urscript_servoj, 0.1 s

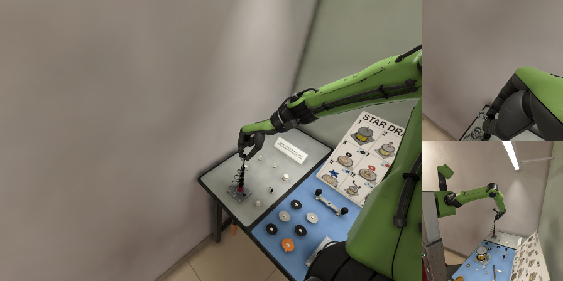R joints -42 118 98 30 115, 461 -354 220, -18 37 -91, 90 43 0, 0, tips 16 36 124, 16 56 126, 6 45 62, -10 43 55. Torso joints 750. Base. Head -27 44. Camera 123 -67 711, 64 -32 -70, -46 -89 -2
servoj([-0.7252, 2.0537, 1.7138, 0.5157, 2.0036])
rq_move(255)
set_thumb([0.016, 0.036, 0.124])
set_index([0.016, 0.056, 0.126])
set_middle([0.006, 0.045, 0.062])
set_ring([-0.010, 0.043, 0.055])
set_torso([0.750])
set_base([0.000, 0.000, 0.0000])
set_head([-0.4788, 0.7662])

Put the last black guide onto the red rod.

servoj([-0.7187, 2.0402, 1.7213, 0.5032, 1.9982])
set_thumb([0.018, 0.048, 0.120])
set_index([0.018, 0.044, 0.122])
set_ring([-0.010, 0.042, 0.056])
set_base([0.000, 0.000, -0.0003])
